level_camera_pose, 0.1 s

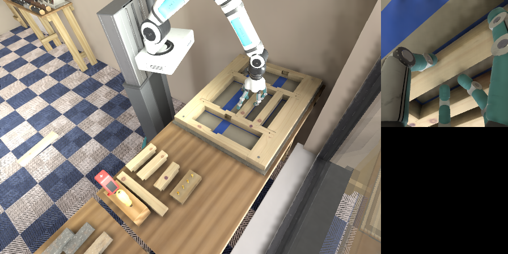R 236 839 849, 0 100 1, 77 0 -63, 44, tips 0 -31 146, 90 -31 144, 18 24 147, -17 24 146, -90 -30 145. Base. Camera 900, -9 77 63, 99 11 0
R559710462500600501577500437044t500500500i500500500m500500500r500500500l500500500 B500500500

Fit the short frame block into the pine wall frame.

R556704458502600500577499437052t500497500i517496490m503503500r497503500l484496490
